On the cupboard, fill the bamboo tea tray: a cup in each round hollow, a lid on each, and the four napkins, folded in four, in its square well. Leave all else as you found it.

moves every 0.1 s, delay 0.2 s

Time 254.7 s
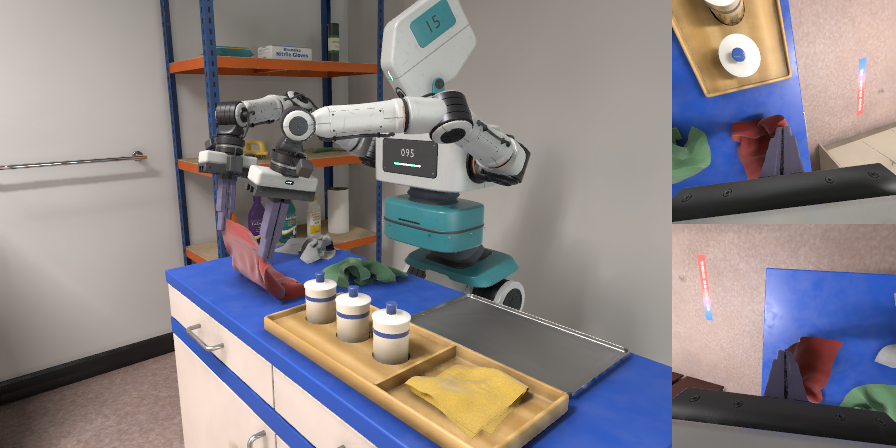C515 R436576523490596475580523555002e473510609 L465579481472596501420478444002e558513495

R492475493494498508500 L494475494491497505500
R491478492494499508500e505487506 L493479495491497505500e506488503
R490481492494499508500 L493482494491497506500e505491502
R490484491495499508500 L492485493492498506500
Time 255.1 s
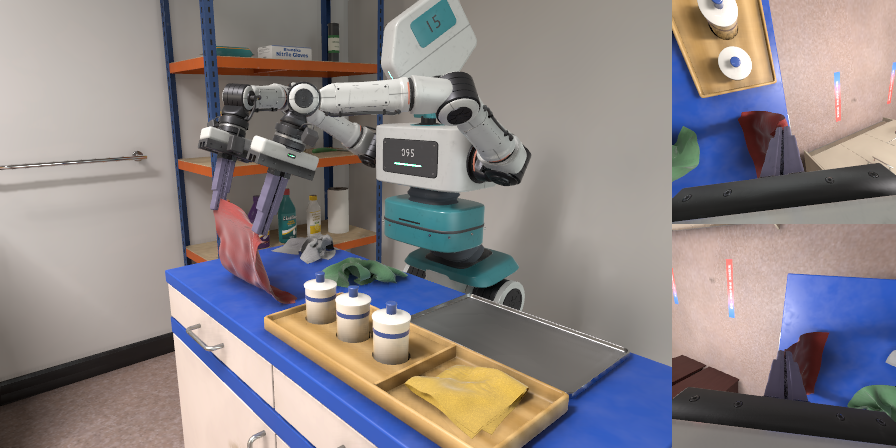C515 R433564521480592466575536555002e474504613 L463567479465593487425464445002e561505497

R489486491495499507500 L490486493493500507500
R488486490494500507500 L489487491494500507500
R487487490494500508500 L488488490495500507500
R486488490494500508500 L486489490495500507500
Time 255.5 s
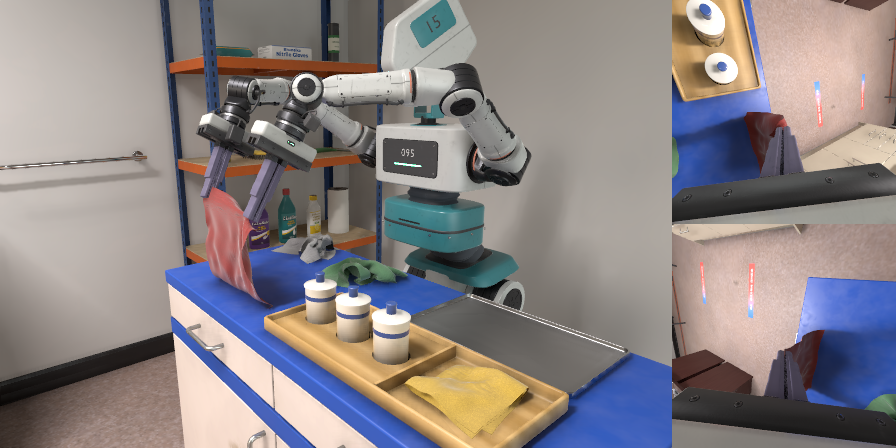C515 R428557517471586459570549552002e476501614 L459560476457587475430450448002e563502498

R485490489494500507500 L485490489494500508500
R483491488495500507500e496505499 L483492487494500508500e498506496
R483493488495500508500e496507497 L482493487494500507500e496509495
R482495487494500508500e498505497 L481496485495500507500e494508499
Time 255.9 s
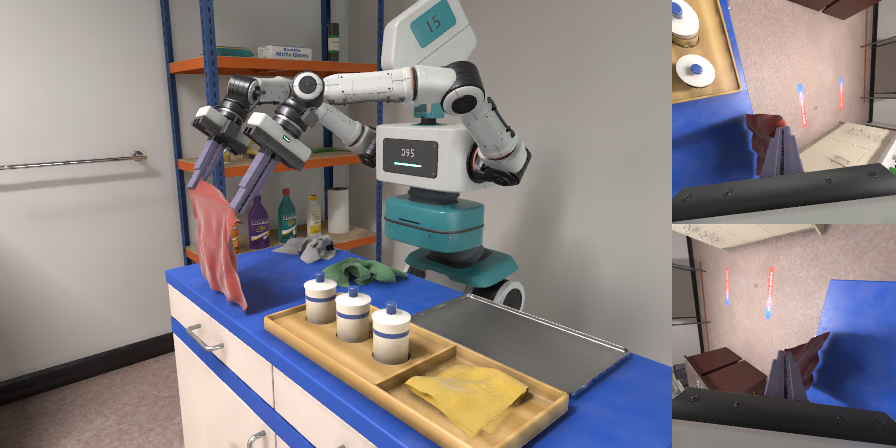C515 R422552512461579452564561547002e476501615 L453555471448579468437439453002e564501499

R483497488494500507500 L482497487495500507500
R489498492 L489498492496500505500
R496499497499500502500 L497499497
hold
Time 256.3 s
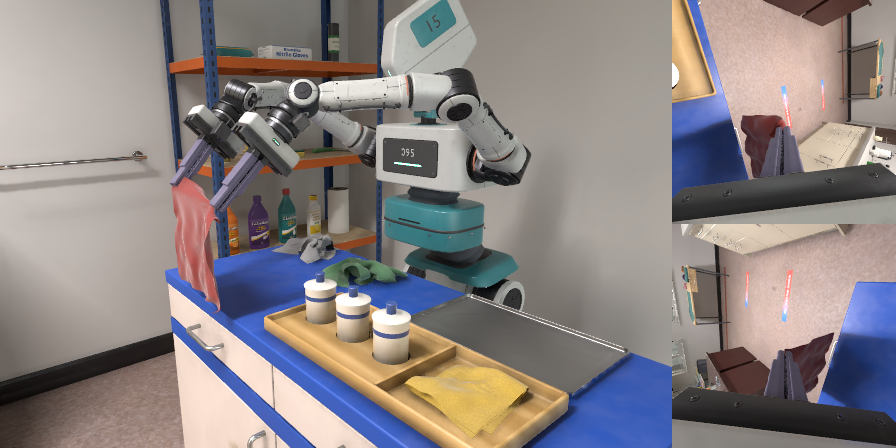C515 R415549507453570446557571542002e475504613 L445553466440570463444429458002e561504498

hold
R499500501
hold
L500500500
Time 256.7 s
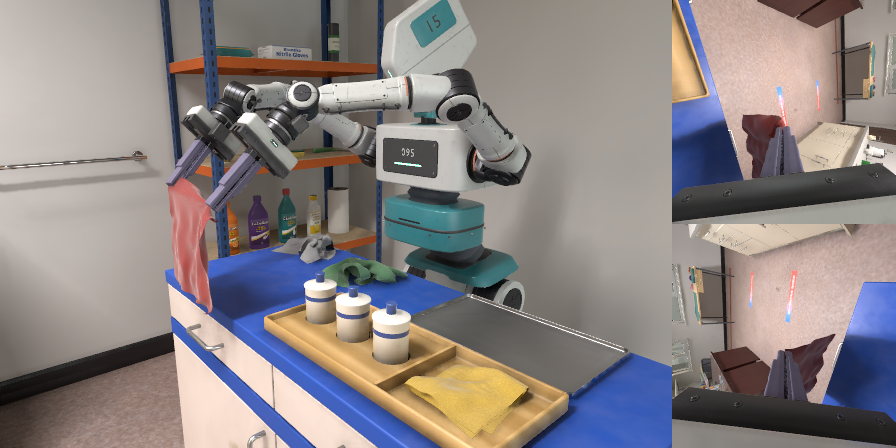C515 R414549506452569445555572542002e475504613 L445552465438569462445427459002e561504498

hold
hold
hold
hold
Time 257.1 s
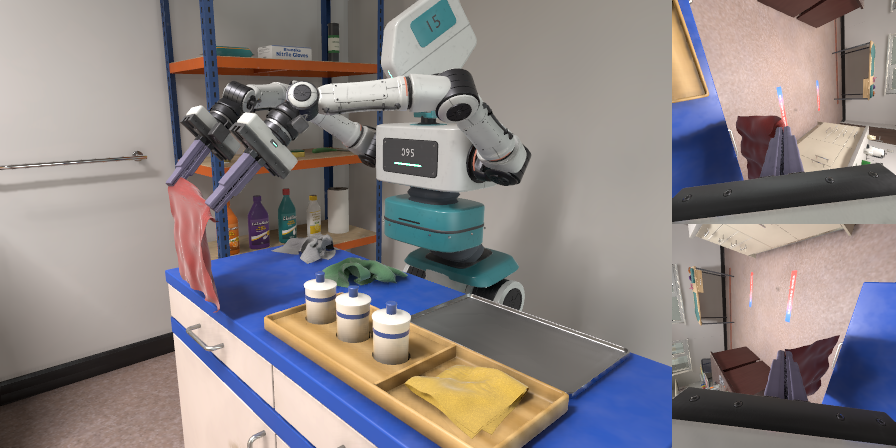C515 R414549506452569445555572542002e474504613 L444552465438569462445427459002e561504498

hold
hold
hold
hold
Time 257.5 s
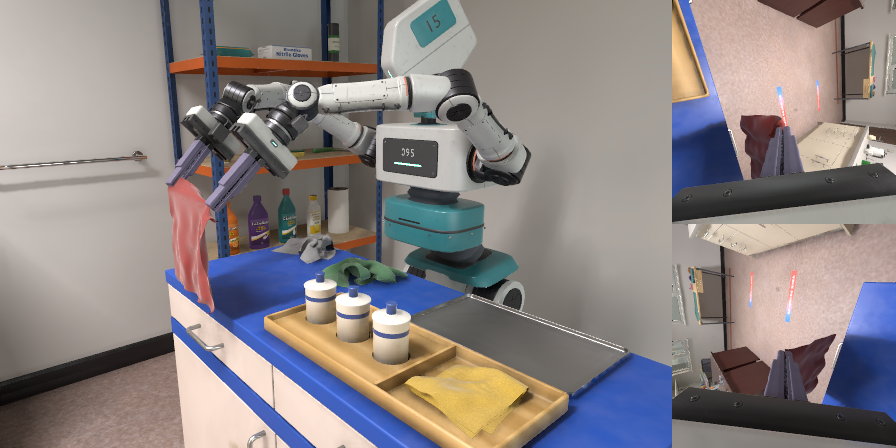C515 R414549506452569445556572542002e474504613 L444553465438569462445427459002e561504498

hold
hold
hold
hold
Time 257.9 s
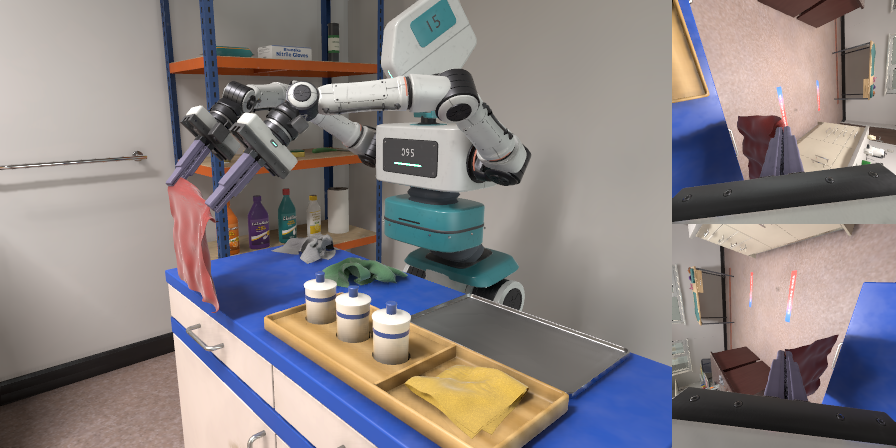C515 R414549506452569445556572542002e474504613 L444553465438569462445427459002e561504498

R500513500 L500513500
R500525500e492510503 L500526500e499512491
R499530500e491512503 L500531500
R500528500e494509501 L500529500501500500500
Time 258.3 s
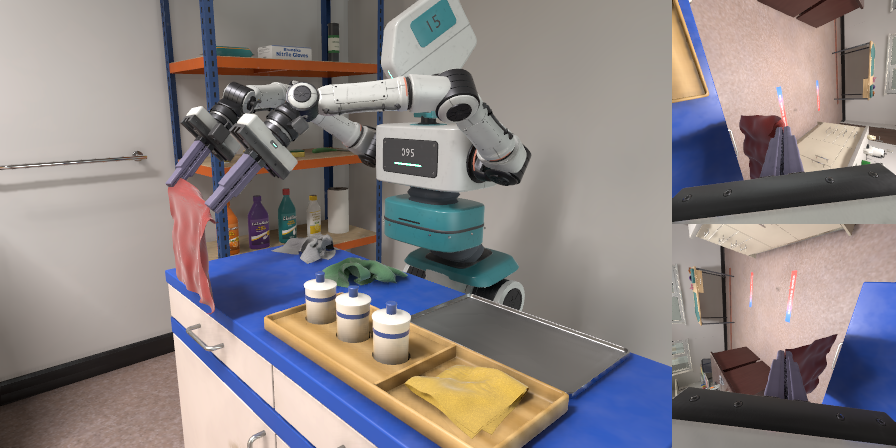C515 R414551506452569445556572542002e474504613 L444554465438569462445427459002e561505498

R501527501e494510501 L500527500
R501527500e492513501 L500527500e498512494
R500526500e494512500 L500526501e498515491
R501525500e496509499 L501524501
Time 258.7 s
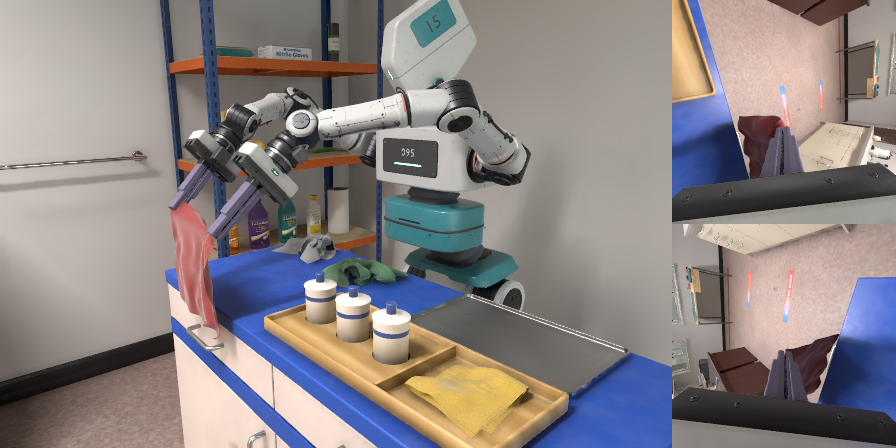C515 R414564506452569445555572542002e471509614 L444567465438569462445428458002e560510495

R501524501e495511500 L501523500e499513494
R501523501e493513501 L501522500501501499500e499515493
R502523501500501499500e495512501 L502522501e499513494
R505524503 L503521502e499510496
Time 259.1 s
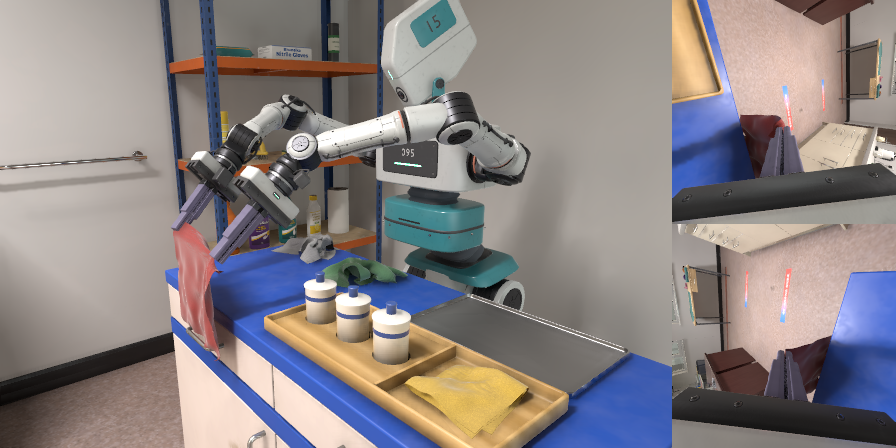C515 R414575506452569445555572542002e468514614 L445578465438569462445428458002e560516492

R507524506501500499500e495509504 L505522504500500499500e501511495
R509522507e493511507 L507521505e503512493
R511521508 L509520507501500499500e505509493
R513520509501500499500 L510518508e506510492
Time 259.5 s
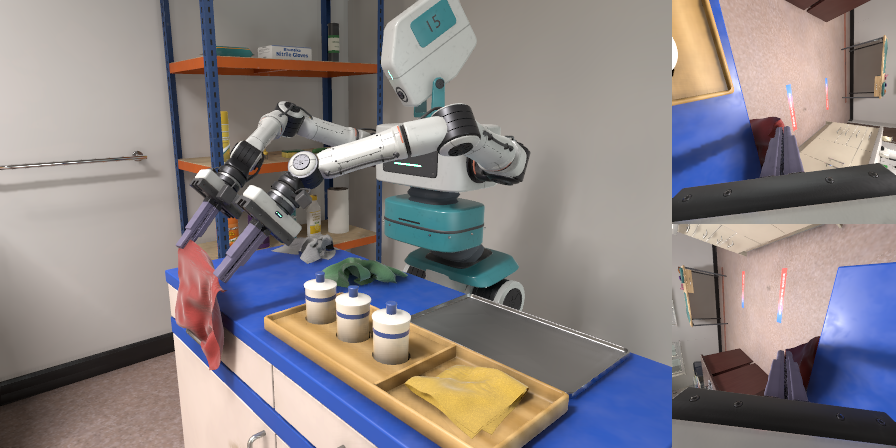C515 R416584507452569446556571541002e466519615 L445587466439570463443429458002e560521489

R513516510 L511514508501500499500e507511491
R514514510501500499500 L511511508
R514510510501500498500 L512508508501500499500
R515508511501500498500e496503510 L513506510502500498500e507502494
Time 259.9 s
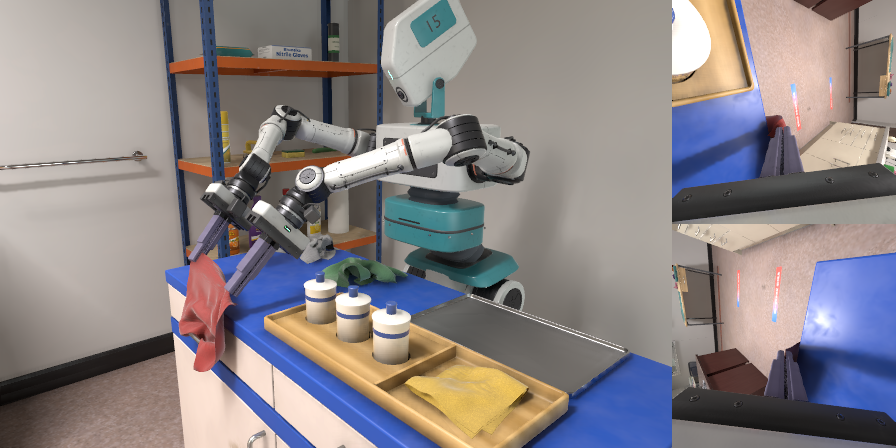C515 R421594512454571446557570543002e464520617 L450596469440572464442430457002e562526486

R516507513502500498500e494507513 L515504511502500497500e508504493
R518506513502500498500 L516504512502500497500e510503493
R519505514502500498500 L517504513502500498500e508499495
R519505515502500498500 L519504514502500498500
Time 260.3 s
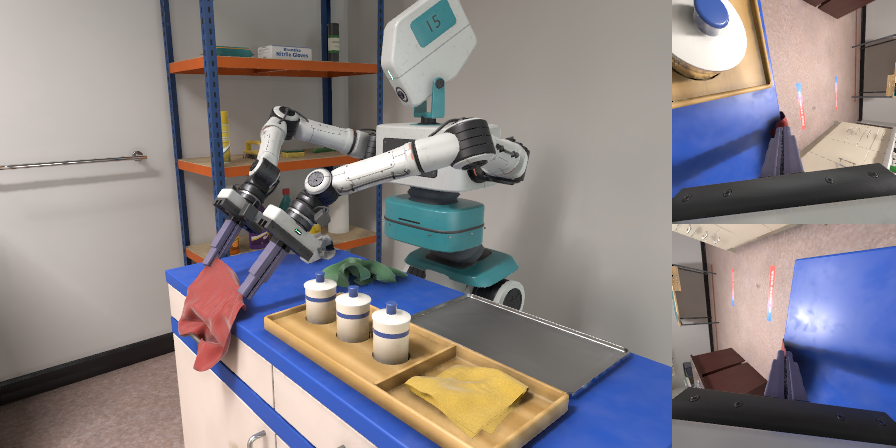C515 R428598516455573448559568544002e463522622 L456599474442574466440433456002e566527483

R519505515502500497500 L519503514501500497500
R519504514502500497500 L519502514501500497500e509500495
R519503514502500498500 L518502514502500498500e512507492
R519504514502500498500 L518504514502500498500
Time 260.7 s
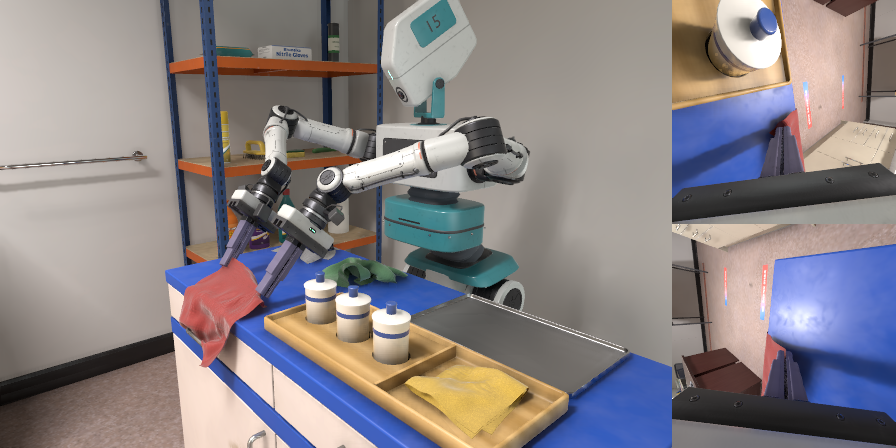C515 R437600523458575450561564545002e462520626 L464600480445577467438436454002e570526481

R518504514501500498500 L518503513501500498500
R517504514 L517503514501500498500
R518503513501500499500 L517503513e507504496
R517503512 L517503512501500499500e509510494
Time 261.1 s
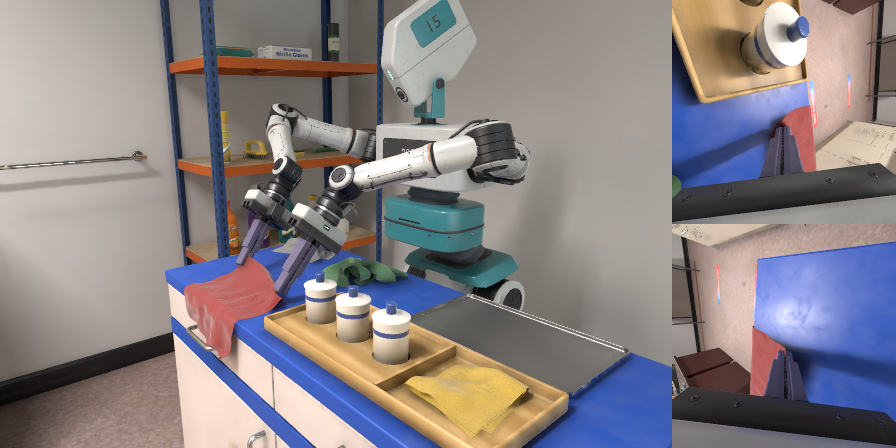C515 R445602529460578451563562547002e461519630 L472601486447579469436439453002e574528478

R517504512501500499500 L517504512e509512494
R517504513501500498500 L516503513501500499500e508517494
R517503513 L516503513501500498500e508519494
R517503512501500499500 L517503512e509521494
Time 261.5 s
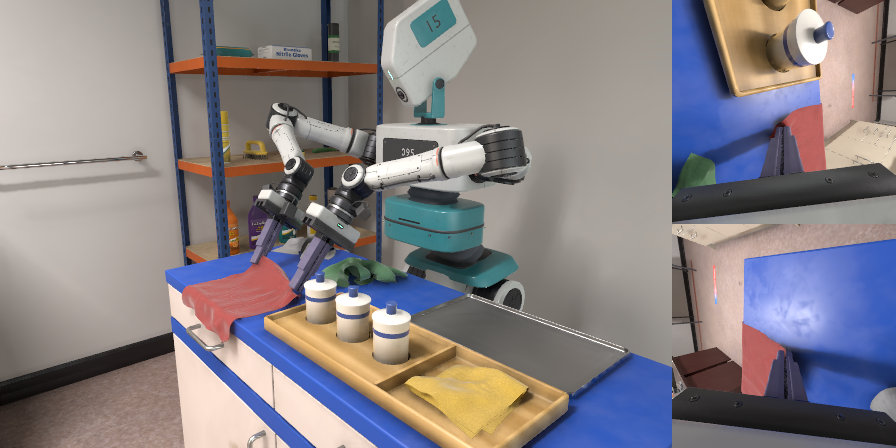C515 R453603534461579452564560547002e461519633 L480603491448580470436440452002e578531475

R516503512 L517504512501500499500e509521495
R516502512501500499500 L516503512501500499500e506522497
R516502513501500499500e501499502 L516503513e506522498
R515502511501500499500e501497503 L515502512500500499500e505520500
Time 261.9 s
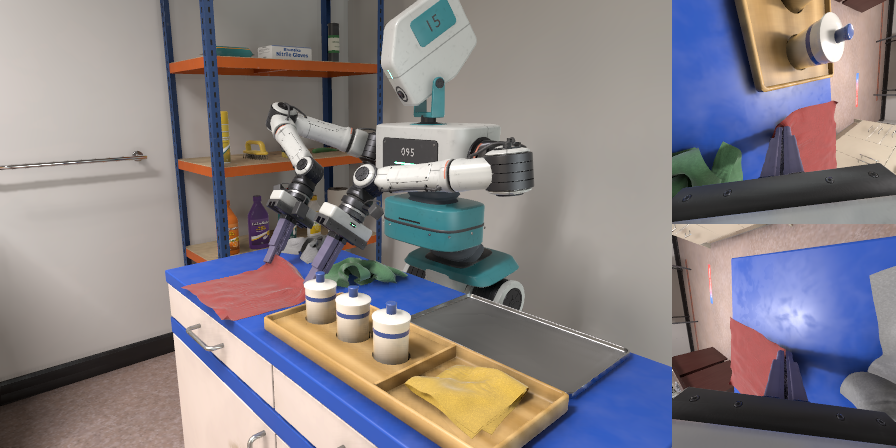C515 R460604540463580453565559548002e461518635 L487604497449581471435442451002e582540473

R509502507 L509502507e502514500
L503501502e502504499
hold
hold
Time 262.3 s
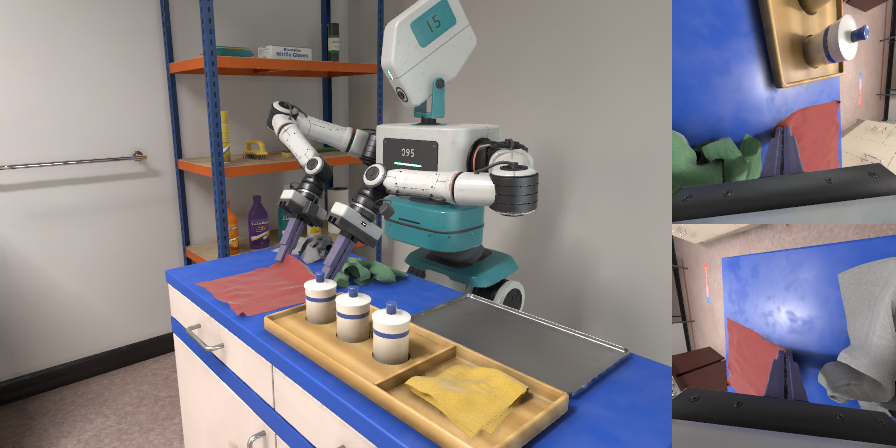C515 R466605544463581453566558548002e461517636 L493605501450582471434443451002e584548472

hold
hold
hold
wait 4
R499500499500500500510 L498499499500500500508
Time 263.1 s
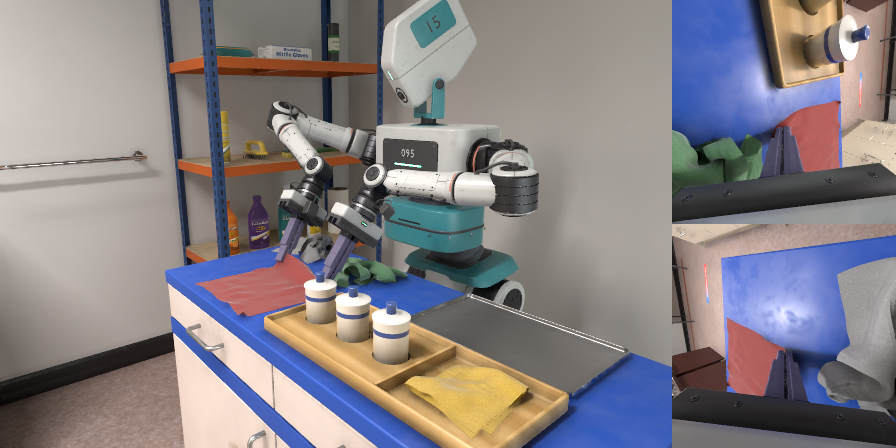C515 R466605544463581454566558548002e461518637 L493605501450582471434443451002e584548472

R497499497500500500516 L496499497500500500516
R497498498 L497498497
R498496499500500500506 L499496499500500500518
R501492502 L502493501
R503489505 L505489503
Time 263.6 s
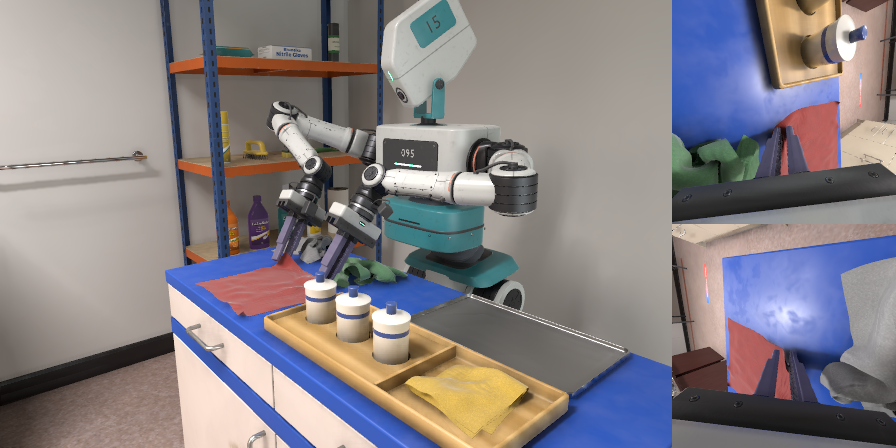C515 R465605544464581454566557549018e461518636 L492604500450582472434443451018e584548472

R506484508 L509484505
R508482510 L510481506
R505488507 L507487504
R502496503500500500503 L503496501500500500503
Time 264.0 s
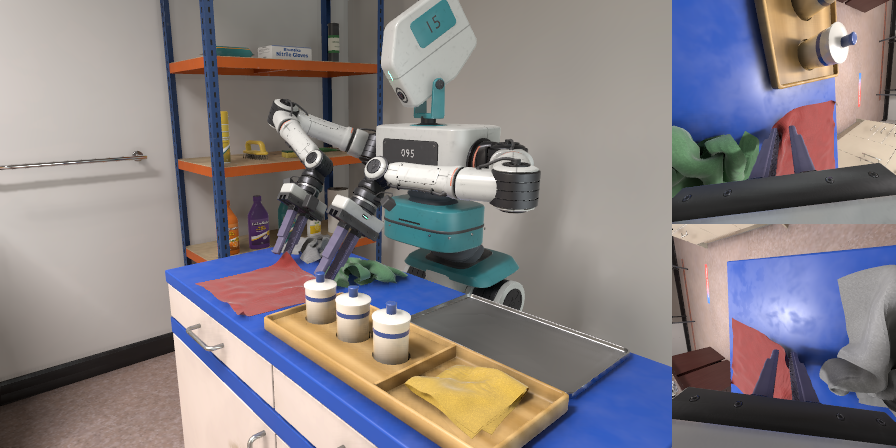C515 R466600546464581454566558548020e462515639 L494600502450582471434443451020e585546472

R500500500
hold
hold
R500501500501500500503
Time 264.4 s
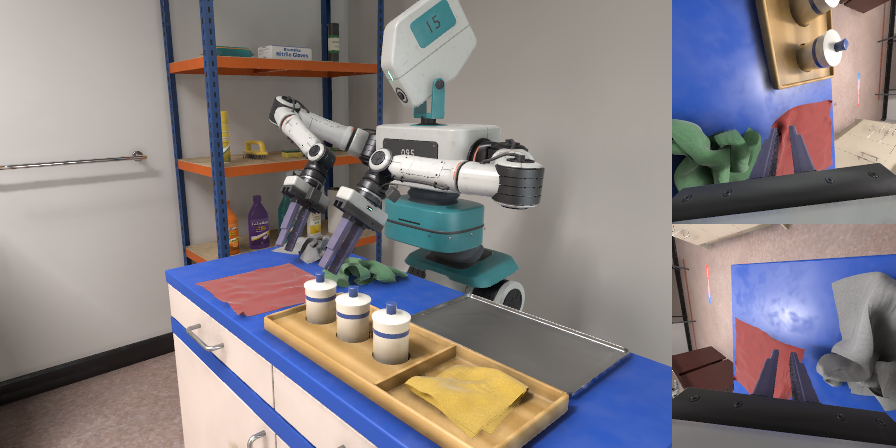C515 R468597547463581453566558548020e463513642 L496596503450582472434443451020e586544472

hold
R500500500500500500500
hold
hold
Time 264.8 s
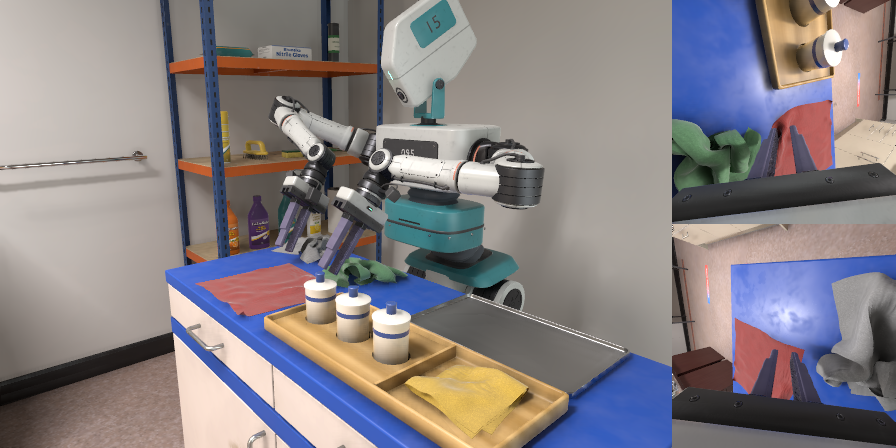C515 R468597547463581454566557549023e463513641 L496596503450582471434443451023e586544472

R499495491505502496503 L493496498505501496503
R498491482510503492505e508485474 L487491496510503492506
R498490478512503491500 L484491494512504490500
R496493480511504491509 L484494494512504491503
R493496483511504490500 L485496494512504491500
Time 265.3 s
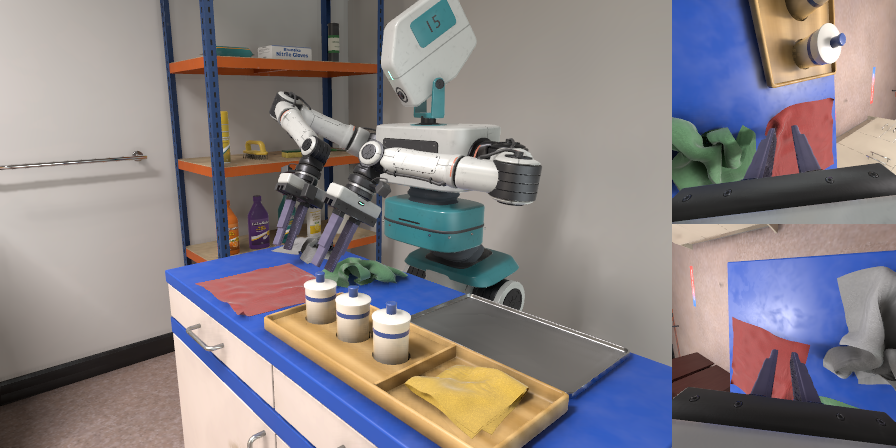C515 R467594542469588463571547552023e464510636 L492594501456588481429453448029e584543472

R490498485512503490500 L485498493512504491503
R488500486510502491500 L484500492511502492500
R485503486509501492504 L485503490509500492500
R482506487509501492500 L485506490508500492500
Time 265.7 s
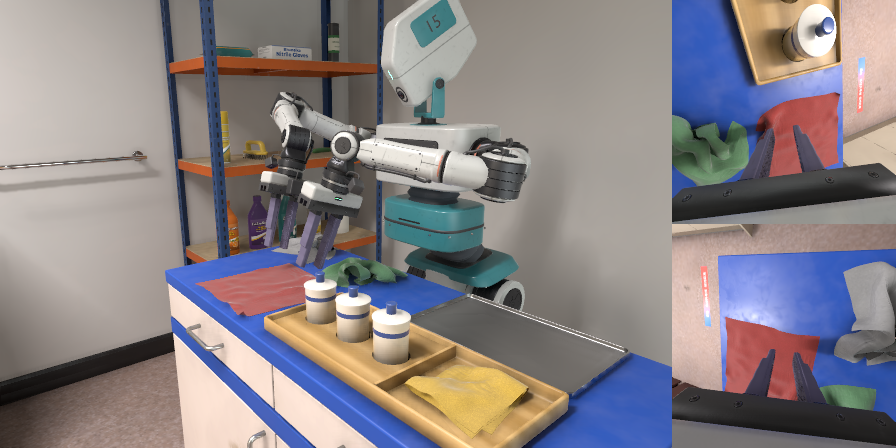C515 R464593535481596481580526554032e467511622 L485593499469595500420474446035e578542475

R481510486508501492503 L484510489508500492504
R480513487508500492500 L484513488508500492500
R479513489507500492500 L486514488507500492500
R486508493504501495500 L491509492504500495500
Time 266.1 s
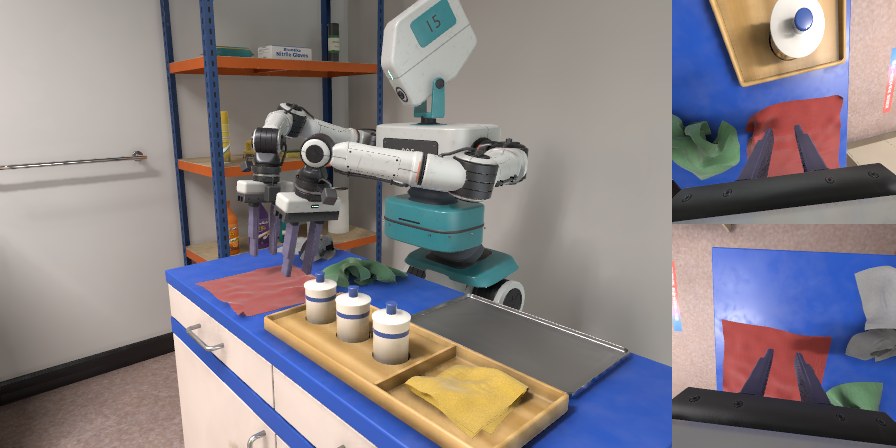C515 R456596529494600494582508556039e468519609 L479596494482597513418492444039e567542480

R494503497 L497503497
hold
hold
R499500500500500501500
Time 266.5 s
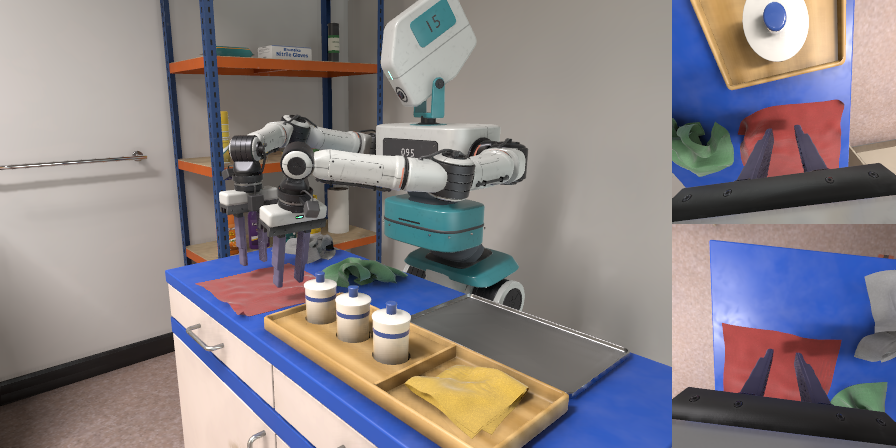C515 R452599527501600500583499556039e472527599 L476599492488597519417501444039e558543486

hold
L500500499
hold
hold
hold
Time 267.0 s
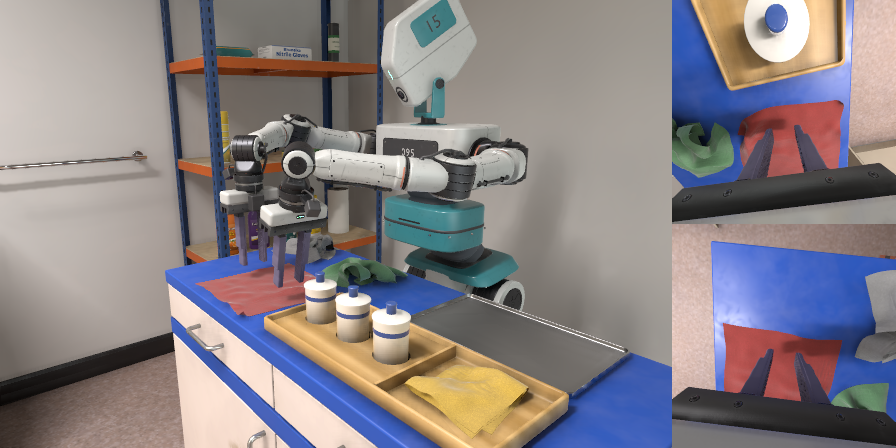C515 R452599527500600500583500556039e472526599 L476599492488597518417500444039e558543486

hold
R500506500 L500506500
R499513500 L500512500501500500500
R499516500 L500515499
R499514500 L500514499
R500509500 L500508500
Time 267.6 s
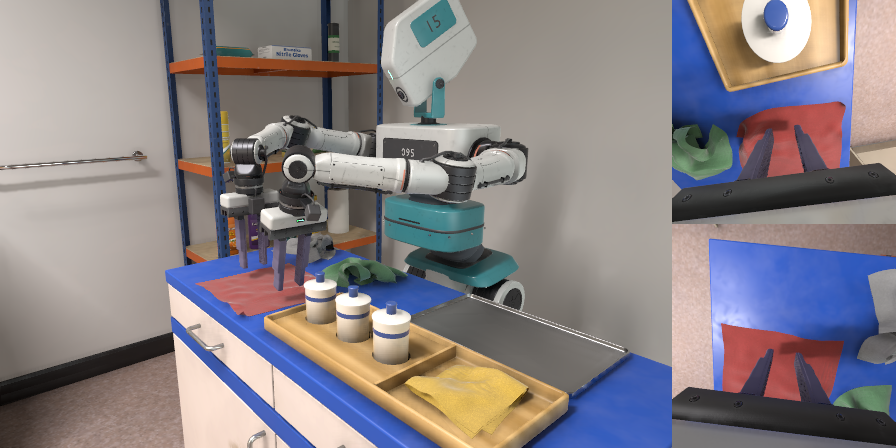C515 R452602527500600500583500556039e472528599 L476601492488597519417500444039e558544486

hold
L500500500
hold
R500500500
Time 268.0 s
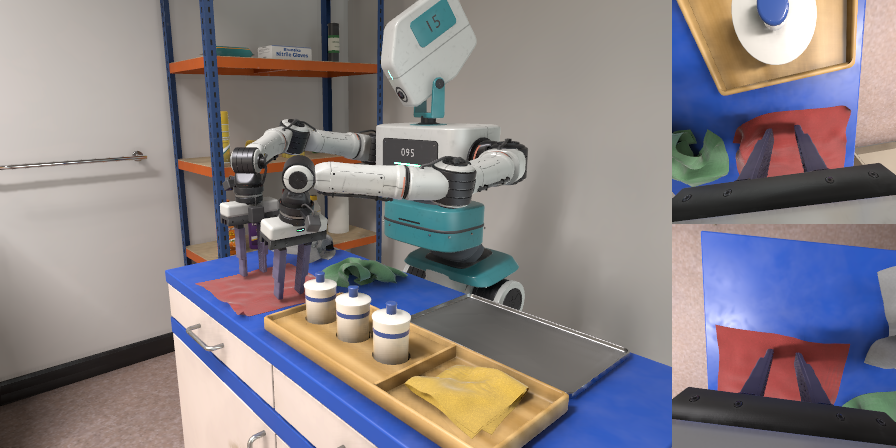C515 R451606527500600500583500556039e471530599 L476605491488597519417501444039e558546486

R500503500 L499503501
R500506500 L499506502
R500508500 L499507502
R500507500 L500506501
R500506500 L500505501
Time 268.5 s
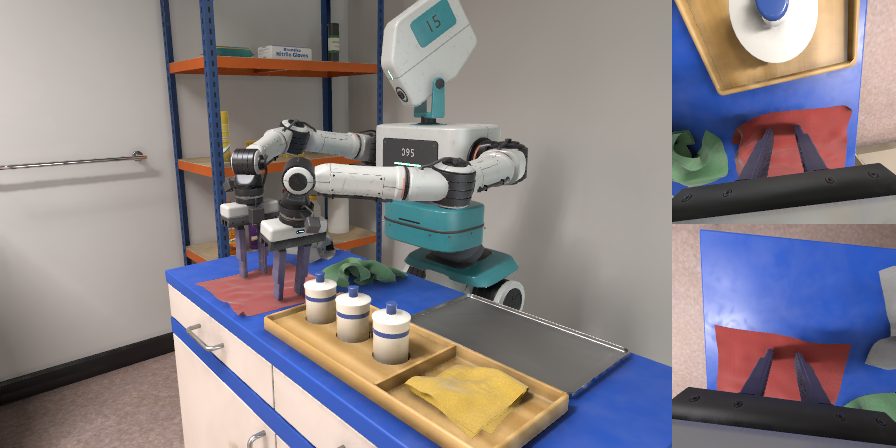C515 R451607527500600500583500556039e471530599 L475607492487597519417500444039e558547486

R500506500 L500505500
L500504500
hold
R500505500
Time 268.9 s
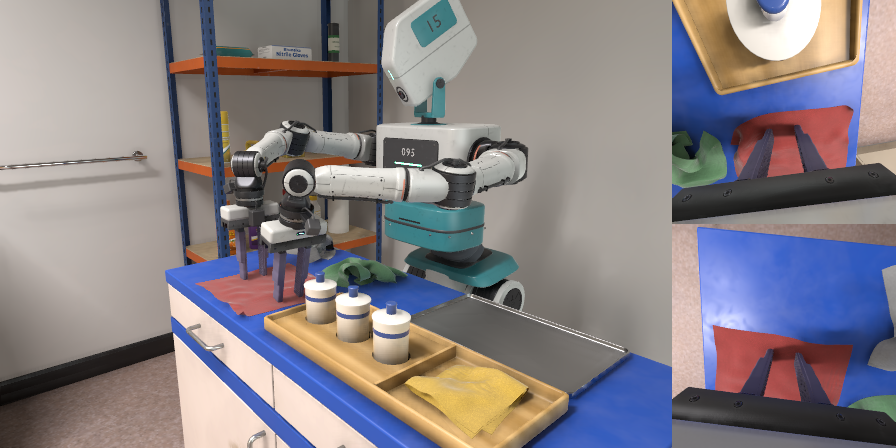C515 R451608527500600500583500556039e471531598 L475607492487597519417500444039e558547486

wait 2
R500505500500500500490 L500503500500500500490
R500505500500500500490 L500503500500500500490
R500505500500500500490 L500503500500500499490
hold
R500504500
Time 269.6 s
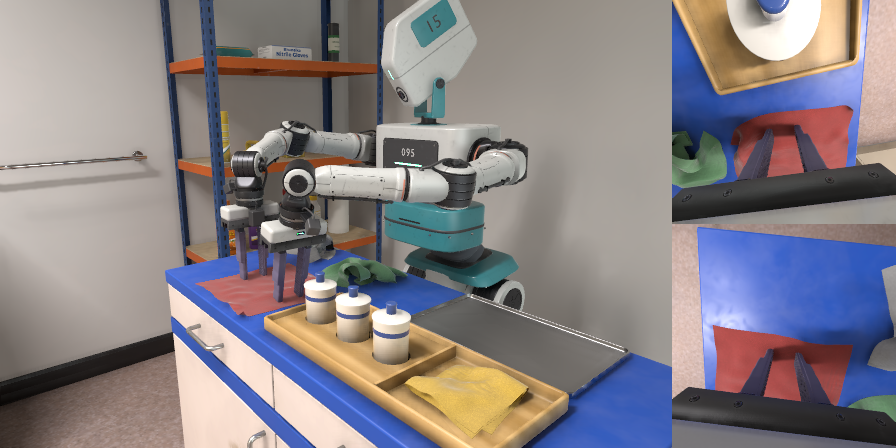C515 R451608527500600500583500556039e471531598 L475607492487597519417500444039e558547486

R500504500500500500496 L500504500501500500496
hold
R500505500 L501503499
hold
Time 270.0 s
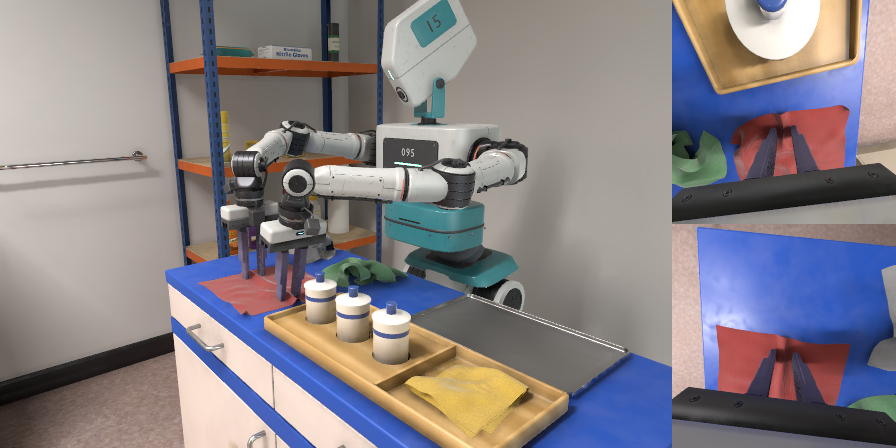C515 R451608527500600500583500556029e471531598 L475607492487597519417500444025e558547486

L500504500
L500504500
hold
R500504500500500500490 L500504500500500500490
R500505500500500500490 L500503500500500500490
R499505500500500500497 L500503500500500499490
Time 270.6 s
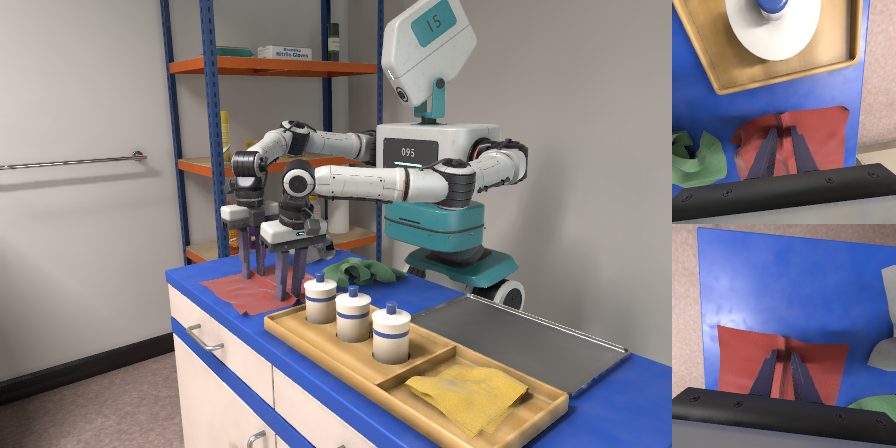C515 R451608527500600500583500556025e471531599 L475607492487597519417500444025e558547486

L500504500
R500504500 L500504500500500500497
hold
hold
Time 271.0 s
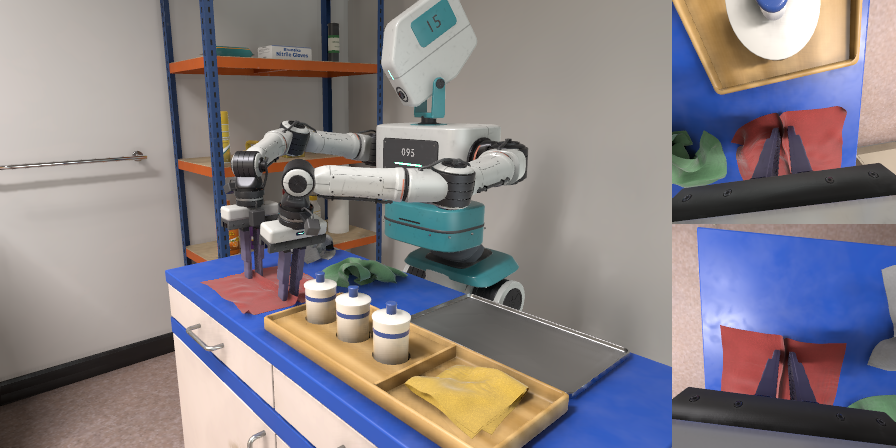C515 R451608527500600500583500556015e471531599 L475607492487597519417500444015e558547486

R499505500
R499505500500500500494 L501503499500500499494
R500504500500500500494 L500504499500500499494
R500505500500500500495 L500504500500500500495
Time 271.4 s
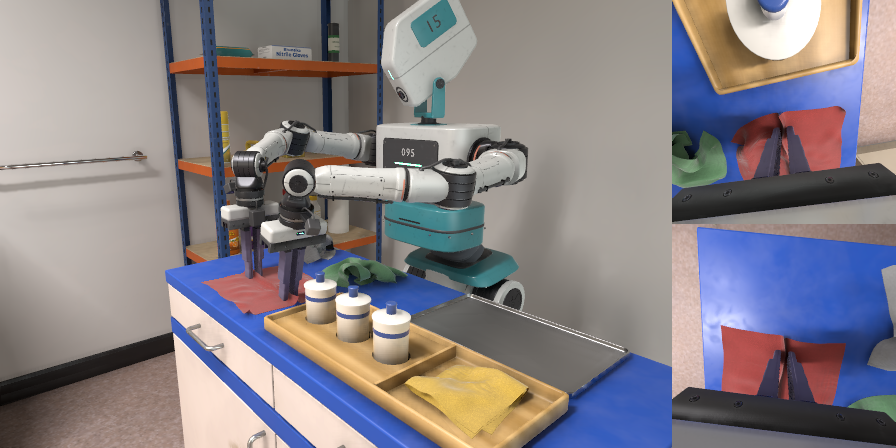C515 R451608527500600500583500556013e471531599 L475607492487597519417500444012e558547486

hold
R500504500
hold
R500505500 L500504500501500499500
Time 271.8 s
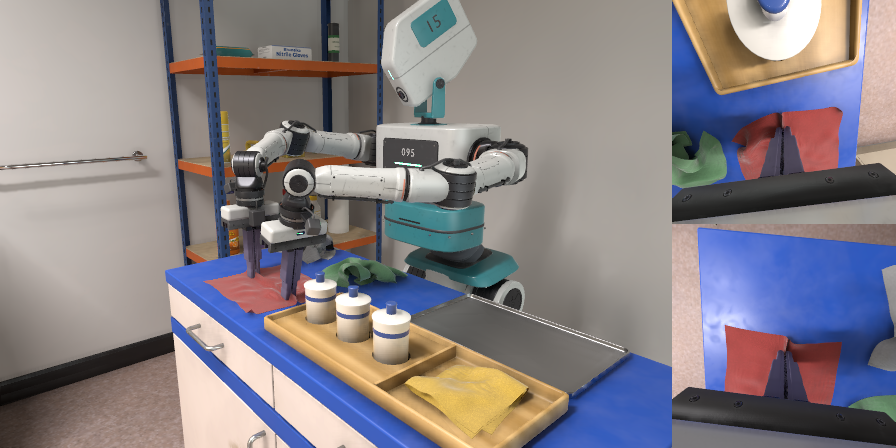C515 R451608527499600500583501556002e471531599 L475607492487597519417499444002e558547486

hold
hold
hold
R500496500 L500496500499500501500
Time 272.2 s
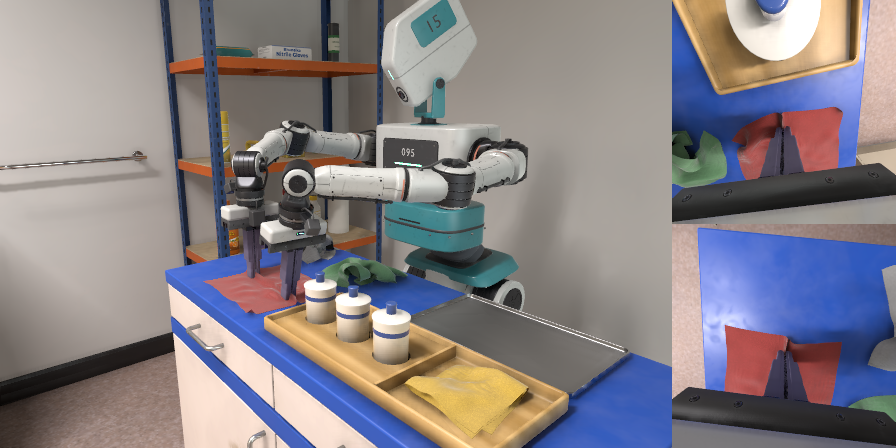C515 R451608527499600500583501556002e471531599 L475607492487597519417500444002e558547486

R499488500499500501500 L500488499498500502500
R499482500498500503500 L499482499498500503500
R498481499498500503500 L499481499498500503500
R498482499498500502500 L498483498498500503500
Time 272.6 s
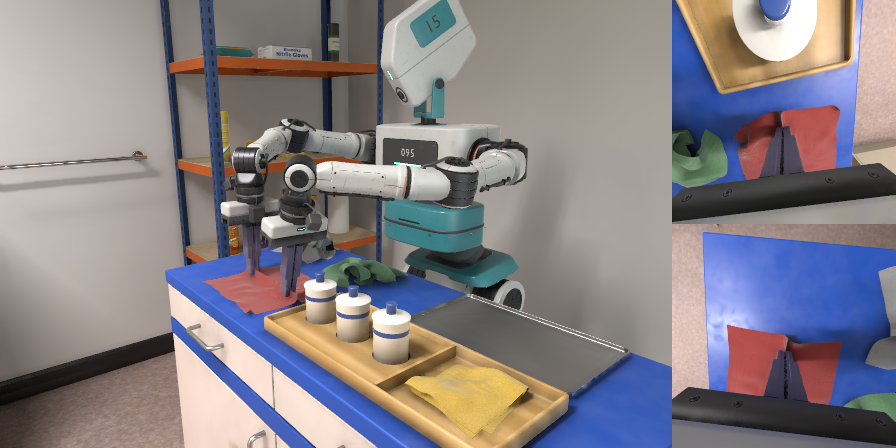C515 R451605527498600499583502556002e471529599 L475604492485597517417497444002e559546485

R498482499498500502500 L498484498498500502500
R497482499498500503500 L497483498498500502500
R496483498498500503500 L497483498498501503500
R496484497498500504500 L496484497497501504500
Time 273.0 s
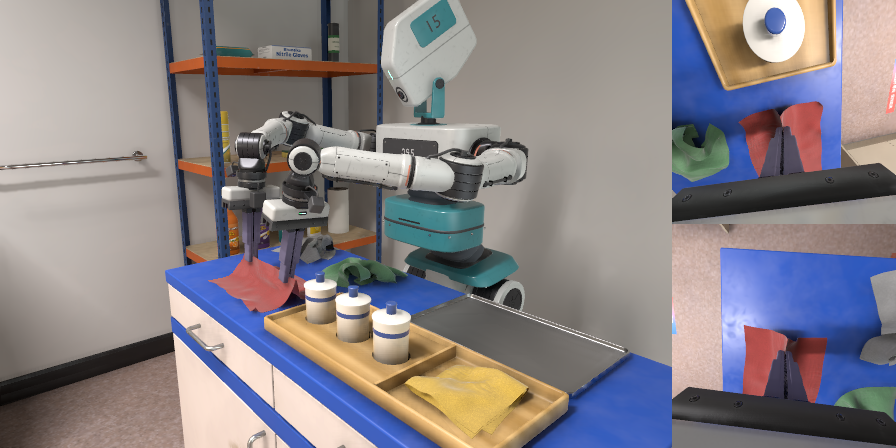C515 R450596526494600496583507556002e471524602 L474596491481597514418492444002e561543484

R495483496497500505500 L495484496497500505500
R493484495496500505500 L493484495497500505500
R491484494496499505500 L491484494496500506500
R489485493496500506500 L489485493496500506500
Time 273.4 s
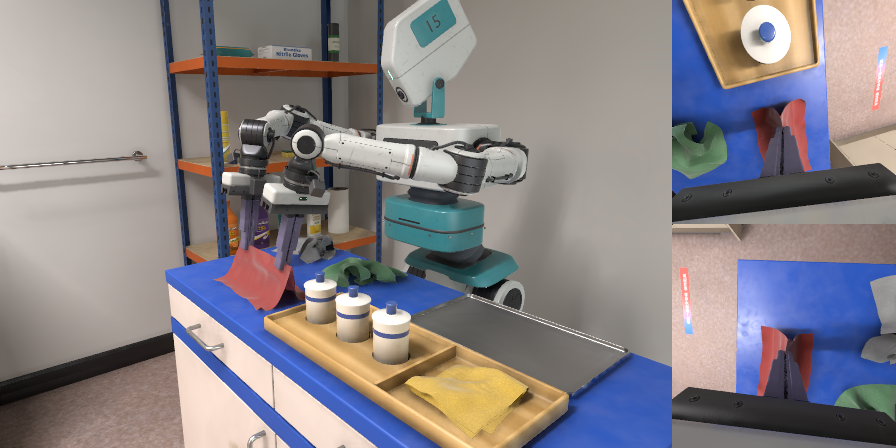C515 R448589525488599492582515555002e471520604 L472589490475596510418485445002e562540483

R488485492496500506500 L488485492496500505500
R487485491497500505500 L486485491496500505500
R485485490497500505500 L485485490496500506500
R485486489496500506500 L485485489496499506500
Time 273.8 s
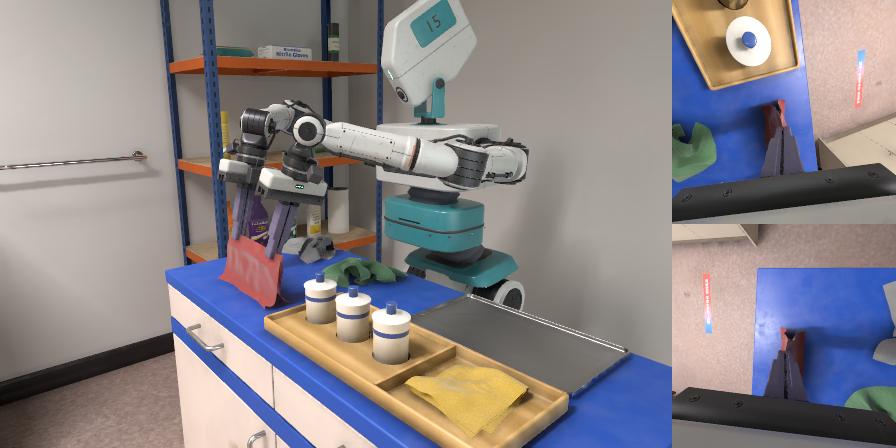C515 R443582522480597486580525554002e472517605 L467582486468595505419475446002e562537483

R485487489496500506500 L485487490497500505500
R490492493 L490492494498500503500
R497497498499500501500
R500500500
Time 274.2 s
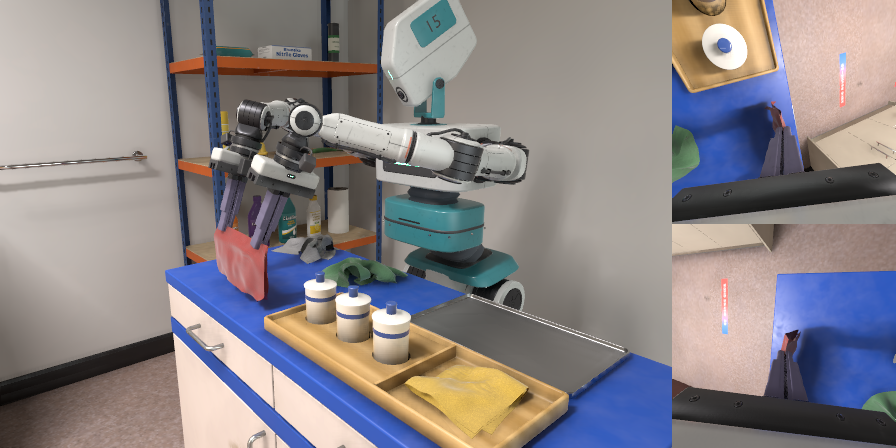C515 R437576517472594481578533553002e473516603 L461576482461592501422467447002e560534485

L500500500
hold
hold
hold
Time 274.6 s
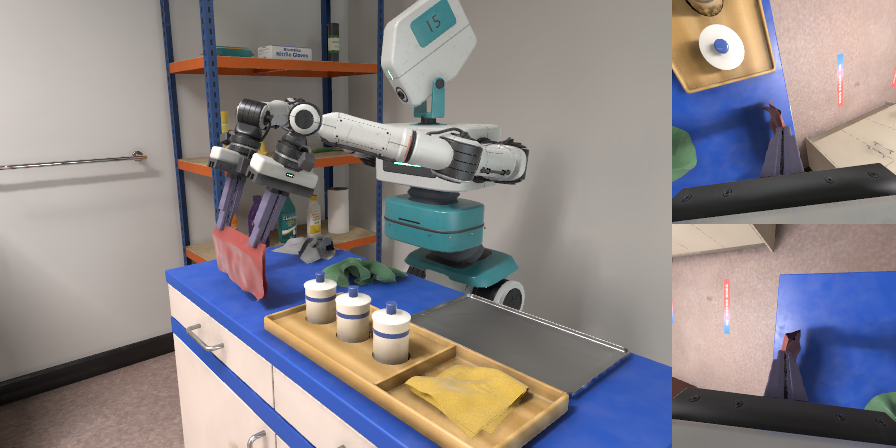C515 R437576517472594481578534553002e474515603 L461576482460592500422466447002e560534485

hold
hold
hold
hold
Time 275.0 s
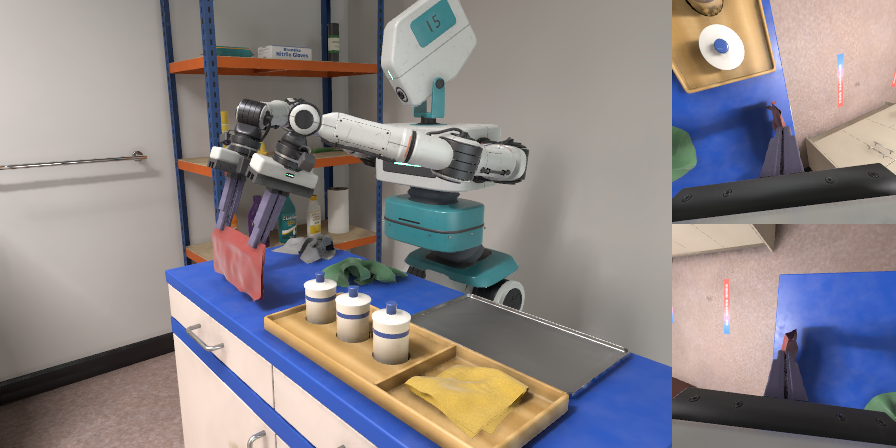C515 R437576517472594481578534553002e473515603 L461576482460592500422466447002e560534486

hold
hold
hold
hold
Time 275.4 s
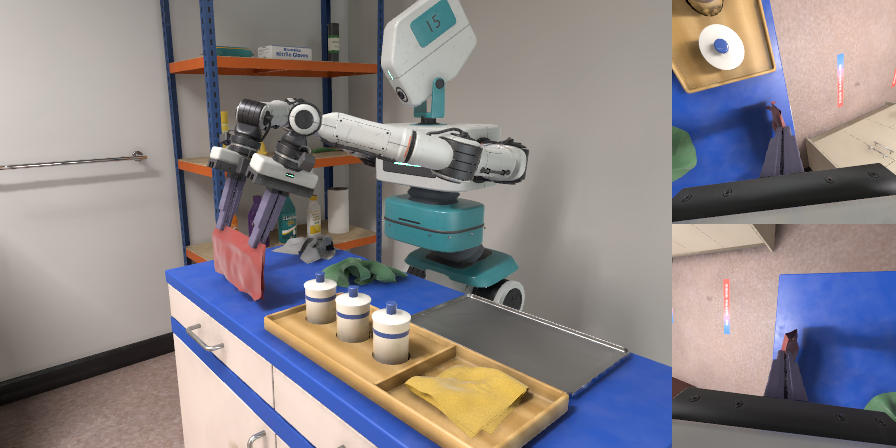C515 R437576517472594481578534553002e473515603 L461576482460592500422466447002e560534486

hold
hold
R502503501499500501500 L502503501499500501500
R504506502499500502500 L504506503498500503500
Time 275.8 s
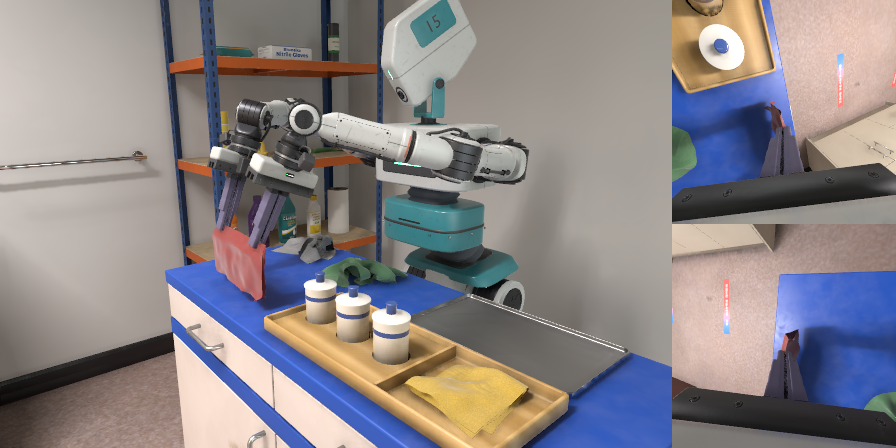C515 R437576517472594481578534553002e473515603 L461576482460592500422466447002e560534486

R505507503498500503500 L505508503499500503500
R505507503498500503500 L505508503499500503500
R505508504498500502500 L505509504499501502500
R506509504498500502500 L505509504498500502500
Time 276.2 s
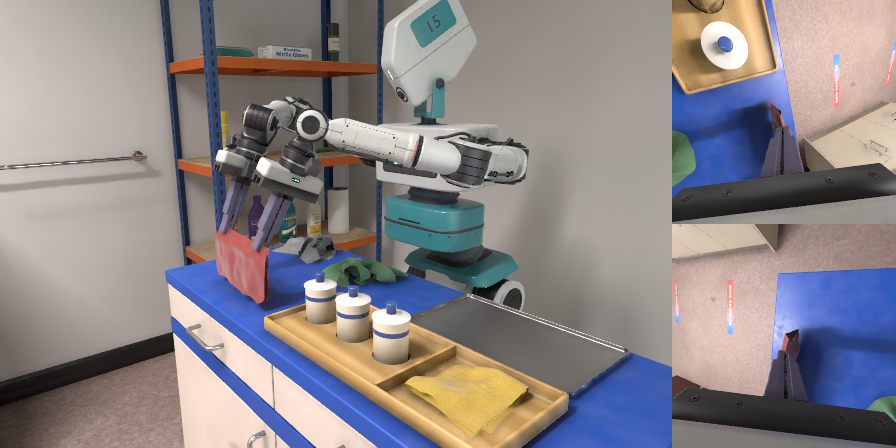C515 R439579518469593479577538552002e472515606 L462579483457590498423462448002e564536483

R507509504499500503500e499494507 L506509504498500502500
R507508504499500503500e500494506 L507509505499500503500
R507509504498500502500e498497507 L507510505499500503500
R507511506498500502500 L507510505498500502500
